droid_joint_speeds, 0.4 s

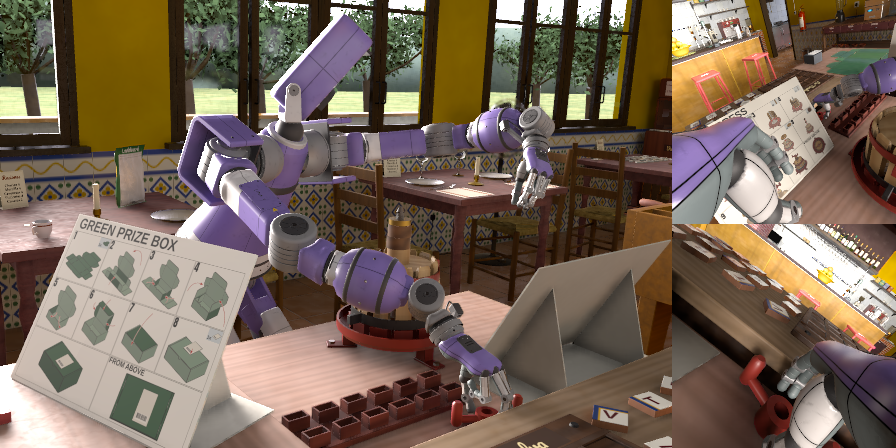R joints 94 17 -73 40 29 -39 54, 765 -182 33, 21 -3 -98, 97 -16 21, 51, tips 15 14 124, 24 80 126, 6 80 125, -10 41 66. L joints 128 57 -84 64 123 -80 -25, 579 305 323, -21 -26 -94, -77 64 0, 30, tips 15 -24 124, 23 -69 125, 7 -69 125, -10 -40 66. Torso joints 381. Base. Camera 1252 -1227 616, -61 76 -22, 77 63 3

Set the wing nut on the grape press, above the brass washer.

[-0.01, -0.03, 0.00, -0.05, -0.01, 0.03, 0.00, 0.55, 0.000, 0.013, 0.000, 0.000, -0.014, 0.000, 0.000, -0.015, 0.000, 0.000, 0.000, 0.000, 0.00, 0.00, 0.00, 0.00, 0.00, 0.00, 0.00, 0.69, 0.000, 0.000, 0.000, 0.000, 0.000, 0.000, 0.000, 0.000, 0.000, 0.000, 0.000, 0.000, 0.000, 0.000, 0.000, 0.000]
